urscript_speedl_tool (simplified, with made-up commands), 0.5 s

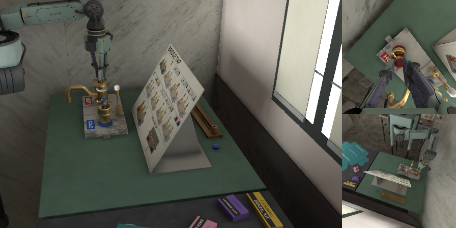R -256 561 1393, 1 100 1, 88 0 -48, 19. Base. Camera 1456, 1 46 89, 100 -2 0

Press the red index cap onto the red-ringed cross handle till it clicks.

speedl(in_tool([-0.001, 0.001, -0.039, -0.01, 0.00, 0.00]), a=5)
rq_move(192)
set_base([0.000, 0.000, 0.000])
